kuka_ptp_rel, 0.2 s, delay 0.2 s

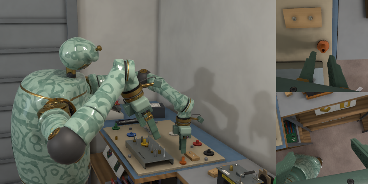R joints 112 75 -61 131 146 -122 81, 399 -293 316, 39 14 -91, 34 -94 0, 110. L joints 108 15 -110 76 128 -89 89, 565 74 81, 0 0 -100, 9 -100 0, 24. Torso joints 269. Base. Camera 361 -1271 680, 0 97 -24, 100 0 0

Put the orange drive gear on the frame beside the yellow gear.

R: PTP_REL {A1 -0.01, A2 -0.05, A3 -0.02, A4 -0.03, A5 -0.02, A6 -0.01, A7 0.01}
L: PTP_REL {A1 -1.88, A2 -0.84, A3 -0.04, A4 -2.08, A5 -1.36, A6 0.92, A7 -1.22}
